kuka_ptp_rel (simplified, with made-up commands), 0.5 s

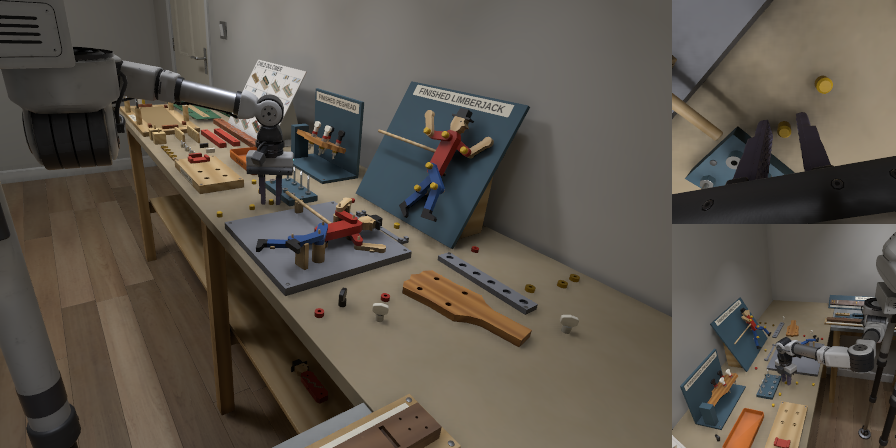R joints -76 96 100 111 88 78 -87, 675 172 15, 1 0 -100, -80 61 0, 26. Torso joints 636. Base. Camera 122 -712 440, 60 68 -43, 77 -64 5

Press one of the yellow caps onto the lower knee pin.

PTP_REL {A1 0.09, A2 -0.07, A3 0.10, A4 -0.10, A5 0.02, A6 -0.02, A7 0.00}
GRIP(0.4)
